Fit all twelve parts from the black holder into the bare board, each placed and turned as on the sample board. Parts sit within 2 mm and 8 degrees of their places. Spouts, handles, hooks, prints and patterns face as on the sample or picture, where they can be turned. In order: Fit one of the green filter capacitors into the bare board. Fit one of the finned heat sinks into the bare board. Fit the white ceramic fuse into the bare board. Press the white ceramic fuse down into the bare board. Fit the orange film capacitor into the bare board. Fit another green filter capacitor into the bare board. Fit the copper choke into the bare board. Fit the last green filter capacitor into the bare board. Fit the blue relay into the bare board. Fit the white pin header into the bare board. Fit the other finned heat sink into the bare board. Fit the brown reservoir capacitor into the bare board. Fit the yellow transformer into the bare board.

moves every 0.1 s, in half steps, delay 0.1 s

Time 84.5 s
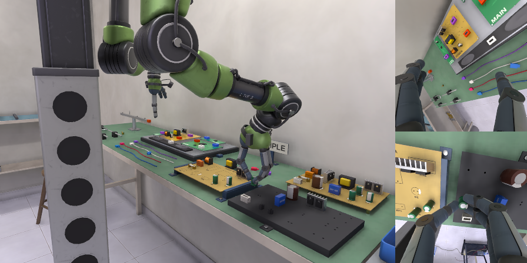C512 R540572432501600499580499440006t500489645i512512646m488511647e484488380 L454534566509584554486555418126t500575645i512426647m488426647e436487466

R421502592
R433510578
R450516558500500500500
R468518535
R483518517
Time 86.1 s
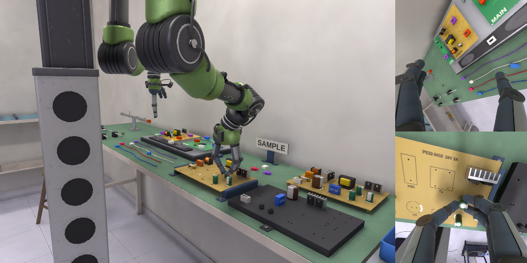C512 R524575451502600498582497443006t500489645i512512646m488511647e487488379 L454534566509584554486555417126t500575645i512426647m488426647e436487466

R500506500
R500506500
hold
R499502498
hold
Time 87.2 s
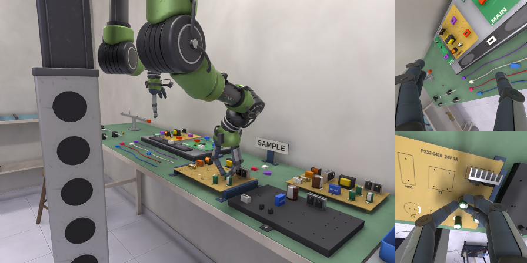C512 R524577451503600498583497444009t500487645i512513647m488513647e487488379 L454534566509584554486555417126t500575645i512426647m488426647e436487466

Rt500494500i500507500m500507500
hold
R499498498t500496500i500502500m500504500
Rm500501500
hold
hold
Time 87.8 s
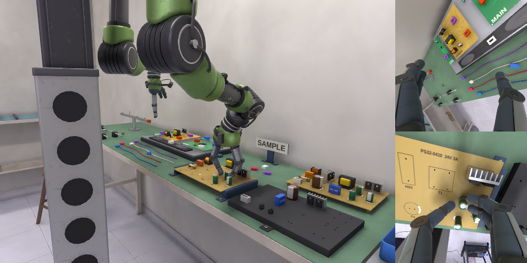C512 R524577451503600498583497444022t500480645i512519646m488519647e487488379 L454534566509584554486555417126t500575645i512426647m488426647e436487466

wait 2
R499498498
R500488497
R503472493
R517460476500506500500
R543456447501512502500
R566464418501520502500
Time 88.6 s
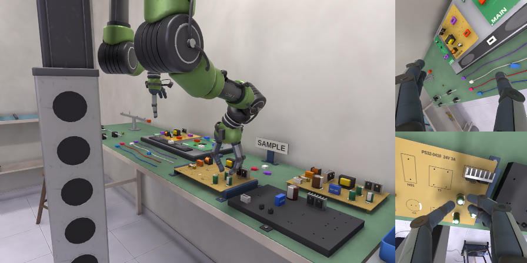C512 R525572449502600498582497443022t500480646i512519646m488519647e486488378 L454534566509584554486555417126t500575645i512426647m488426647e436487466

R584478398501522502500
R591488387501526502500
R595496382501526502500
R595500382501526502500
R591506387500524500500
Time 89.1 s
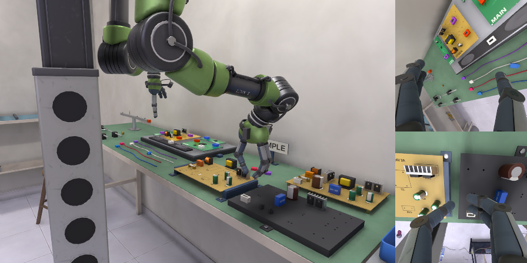C512 R542569429500600500572500430022t500480646i512519646m488519647e481488378 L454534566509584554486555417126t500575645i512426647m488426647e436487466

R578512402500520500500
R560518425499516498500
R537520452
R521518475
R507514490
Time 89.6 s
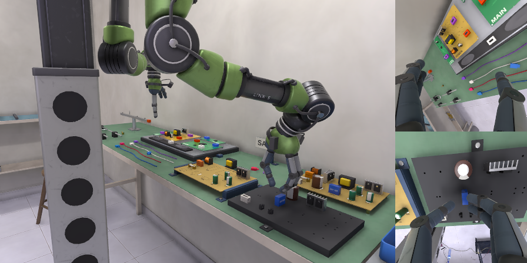C512 R555572413500600500563500422022t500480645i512519646m488519647e486488383 L454534566509584554486555417126t500575645i512426647m488426647e436487466

R502508496
R499504498500500500500
R499500498
hold
hold
R499506498
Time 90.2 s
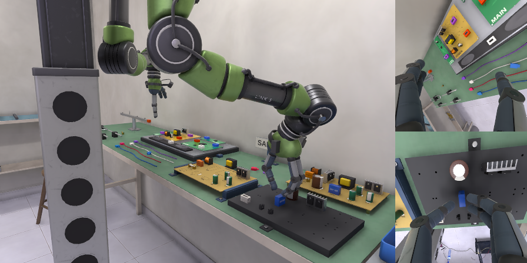C512 R556573413500600500563500422022t500480646i512519646m488519647e487488383 L454534566509584554486555417126t500575645i512426647m488426647e436487466

R498514497
R499522496500502500500
R499524496
R499522498
R499518498
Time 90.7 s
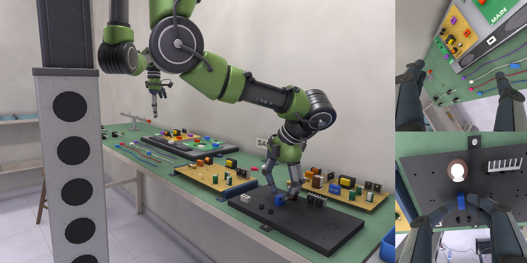C512 R556576412500600500562500422022t500480646i512519646m488519647e488488383 L454534566509584554486555417126t500575645i512426647m488426647e436487466

R497512500
hold
hold
R499500498
R499500498
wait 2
Rt500505500i500495500m500494500
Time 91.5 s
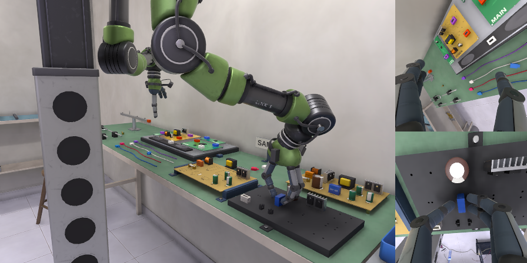C512 R556579412500600500562500422022t500480646i512519646m488519647e489488384 L454534566509584554486555417126t500575645i512426647m488426647e436487466

hold
Rt500505500i500495500m500494500
Rt500505500i500495500m500494500
Rt500505500i500495500m500494500
Rt500501500i500499500m500498500
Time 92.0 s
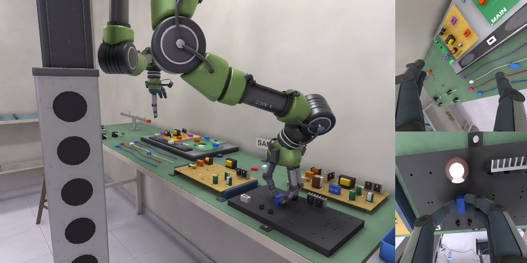C512 R556579412500600500562500422011t500485646i512513647m488513647e489488384 L454534566509584554486555417126t500575645i512426647m488426647e436487466

Rt500504498i500497499m500497498
Rt500507496i500495497m500494496
Rt500509496i500494497m500493497
Rm500493497
R499494498i500494498
R499484498t500508497
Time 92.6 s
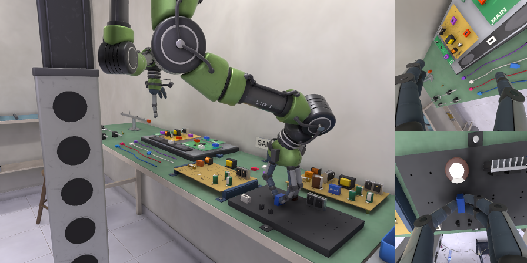C512 R556579412500600500562500422009t500486645i512513646m488512647e489488384 L454534566509584554486555417126t500575645i512426647m488426647e436487466

R496470501500494500500
R492456506500482500500
R481448514500470500500
R470448524499460498500
R457454533499454498500
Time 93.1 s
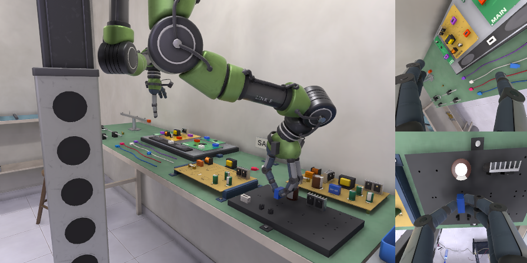C512 R555573413500600500568500426009t500486645i512513646m488512647e487488383 L454534566509584554486555418126t500575645i512426647m488426647e436487466

R449464539499452498500
R443476544500450500500
R441486545500450500500
R441492548500450500500
R441496548499452498500
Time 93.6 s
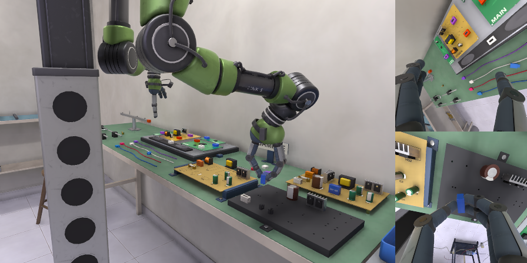C512 R546566421501600499588498452009t500486645i512513646m488512647e483488381 L454534566509584554486555417126t500575645i512426647m488426647e436487466

R441498548499452498500
R439500546500452500500
R441498548502450499500
R441498548502450499500
R441498548502450499500
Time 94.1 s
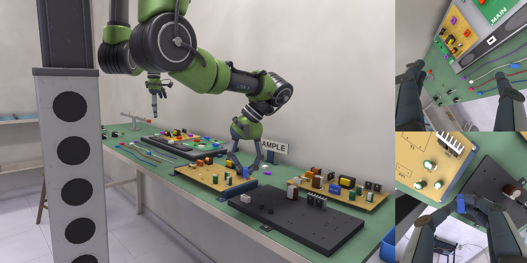C512 R534566430503600499599497484009t500486645i512513646m488512647e483488378 L454534566509584554486555417126t500575645i512426647m488426647e436487466

R439500549500450500500
R439500549500450500500
R441500548500450500500
R439502546502452499500
R439504546502452499500
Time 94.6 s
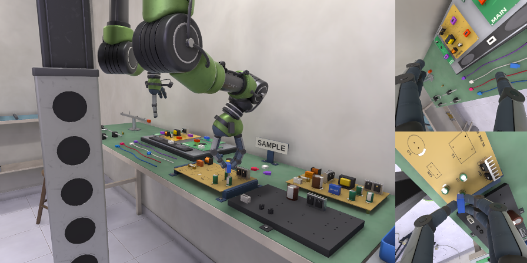C512 R522566440504600500598496519009t500486645i512513646m488512647e486488378 L454534566509584554486555417126t500575645i512426647m488426647e436487466

R441508545502452499500
R443514544502450499500
R449524539500454500500
R459530532500458500500
R472532523500468500500
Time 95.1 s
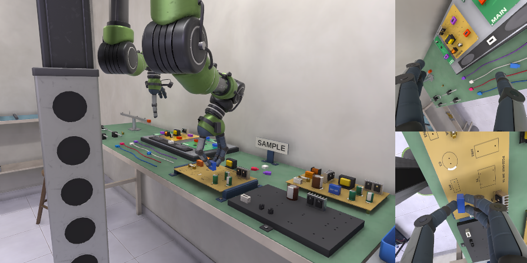C512 R511568449505600502586495550009t500486645i512513646m488512647e490488381 L454534566509584554486555417126t500575645i512426647m488426647e436487466

R483532510501480502500
R491526504503490500500
R494518499
R497510500
R499504498
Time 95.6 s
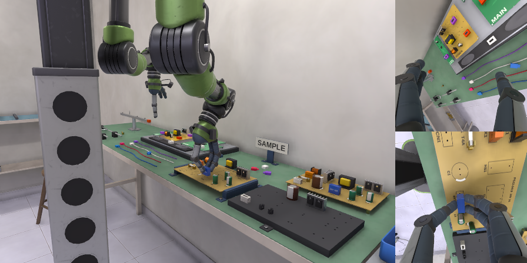C512 R507574452504600503578495562009t500486645i512513646m488512647e491488385 L454534566509584554486555417126t500575645i512426647m488426647e436487466

R500500500500500500500
Ri500493497
hold
hold
R499502498498498501500
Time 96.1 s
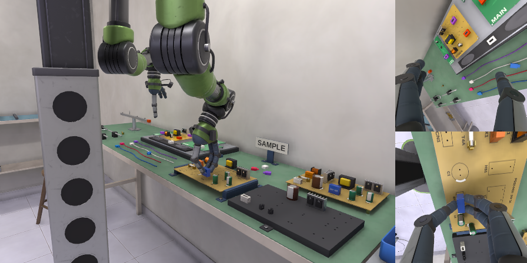C512 R507574453504600503578495562009t500486645i512513646m488512647e491488385 L454534566509584554486555417126t500575645i512426647m488426647e436487466

R499504498494496502500
R500506497
R502506496
R502508496
R500508497
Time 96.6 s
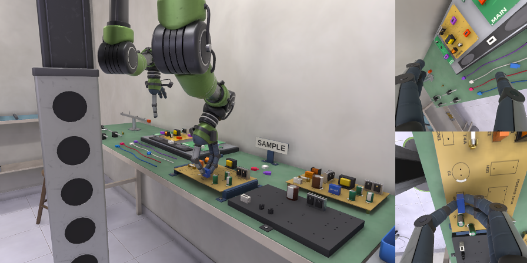C512 R507575453503600501577497564009t500486645i512513646m488512647e492488387 L454534566509584554486555417126t500575645i512426647m488426647e436487466

R499508498
hold
R497504500
hold
R499500498
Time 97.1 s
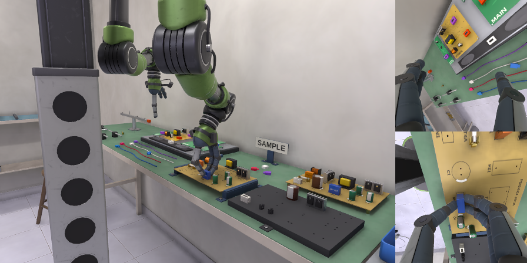C512 R508577452503600500577497564009t500486645i512512646m488512647e492488388 L454534566509584554486555417126t500575645i512426647m488426647e436487466

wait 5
R500500497
hold
hold
Rt500504499i500497499m500496499
Rt500499500i500499500m500499500
R499498498t500498500i500501500m500502500
Rt500497500i500503500m500503500
Rt500497500i500504500m500504500
Rt500497500i500504500m500504500
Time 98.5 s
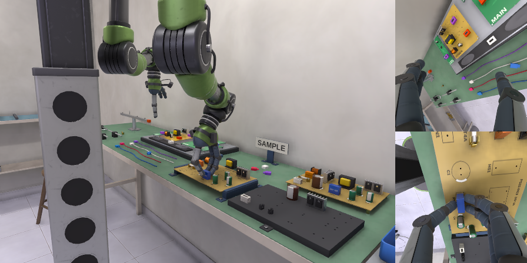C512 R508577452503600500577497564014t500484645i512515646m488514647e492488388 L454534566509584554486555417126t500575645i512426647m488426647e436487466

Rt500497500i500503500m500504500
Ri500502500
hold
Ri500501500
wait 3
R499498498
R499488496
